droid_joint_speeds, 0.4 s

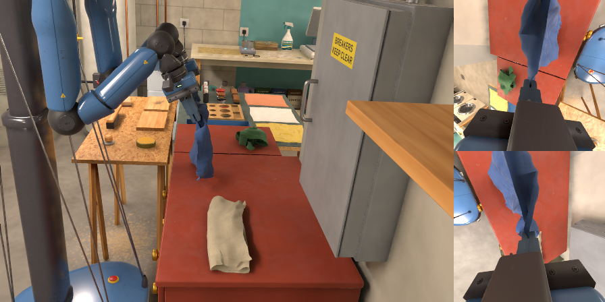R joints -14 -7 141 -7 -109 -79, 417 -158 1139, 45 -1 -90, 90 0 45, 3. L joints -37 1 133 -16 -111 -63, 417 38 1138, 44 0 -90, -90 1 -44, 2. Torso joints 844. Base. Camera 418 -1292 1530, 8 91 -40, 100 -6 6

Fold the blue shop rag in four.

[0.08, 0.05, -0.44, 0.09, 0.14, -0.01, 0.99, 0.16, 0.02, -0.41, 0.21, 0.17, 0.01, 1.00, 0.000, 0.000, 0.000, 0.000]
